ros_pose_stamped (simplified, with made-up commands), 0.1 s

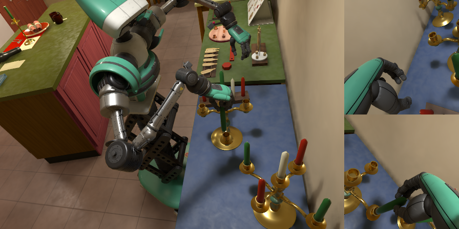R 420 -211 365, 1 0 -100, 94 35 1, 11, tips 16 34 124, 24 60 125, 7 60 125, -10 43 56, -22 42 51. L 480 166 344, 0 0 -100, -76 65 0, 36, tips 15 -21 124, 23 -72 126, 6 -72 125, -10 -40 66, -22 -39 59. Base. Camera 503 -861 1022, -29 65 -70, 96 20 -22
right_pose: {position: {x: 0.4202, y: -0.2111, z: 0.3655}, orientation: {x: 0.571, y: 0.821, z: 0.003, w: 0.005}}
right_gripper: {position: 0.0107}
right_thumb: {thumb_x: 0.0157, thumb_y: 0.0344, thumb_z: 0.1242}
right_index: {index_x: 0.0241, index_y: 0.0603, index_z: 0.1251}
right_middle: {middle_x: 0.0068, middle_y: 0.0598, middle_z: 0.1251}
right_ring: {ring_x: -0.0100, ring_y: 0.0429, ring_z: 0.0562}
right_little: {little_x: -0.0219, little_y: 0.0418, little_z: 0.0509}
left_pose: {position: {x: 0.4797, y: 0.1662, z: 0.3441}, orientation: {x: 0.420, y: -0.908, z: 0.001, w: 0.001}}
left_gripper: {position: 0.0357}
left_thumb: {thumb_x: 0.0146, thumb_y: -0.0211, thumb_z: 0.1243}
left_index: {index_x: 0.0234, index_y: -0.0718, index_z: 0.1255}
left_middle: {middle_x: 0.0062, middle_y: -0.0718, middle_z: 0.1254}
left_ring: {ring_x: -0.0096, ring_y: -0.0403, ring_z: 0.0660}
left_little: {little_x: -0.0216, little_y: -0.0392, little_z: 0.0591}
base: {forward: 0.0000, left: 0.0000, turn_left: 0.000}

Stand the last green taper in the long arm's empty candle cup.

right_pose: {position: {x: 0.4211, y: -0.2117, z: 0.3636}, orientation: {x: 0.571, y: 0.821, z: 0.005, w: 0.004}}
right_gripper: {position: 0.0000}
right_thumb: {thumb_x: 0.0182, thumb_y: 0.0555, thumb_z: 0.1162}
right_index: {index_x: 0.0219, index_y: 0.0499, index_z: 0.1212}
right_middle: {middle_x: 0.0057, middle_y: 0.0494, middle_z: 0.1202}
right_ring: {ring_x: -0.0102, ring_y: 0.0424, ring_z: 0.0559}
right_little: {little_x: -0.0215, little_y: 0.0418, little_z: 0.0508}
left_pose: {position: {x: 0.4797, y: 0.1662, z: 0.3442}, orientation: {x: 0.420, y: -0.908, z: 0.001, w: 0.001}}
left_thumb: {thumb_x: 0.0147, thumb_y: -0.0210, thumb_z: 0.1243}
left_middle: {middle_x: 0.0062, middle_y: -0.0719, middle_z: 0.1254}
left_ring: {ring_x: -0.0097, ring_y: -0.0404, ring_z: 0.0655}
left_little: {little_x: -0.0214, little_y: -0.0392, little_z: 0.0592}
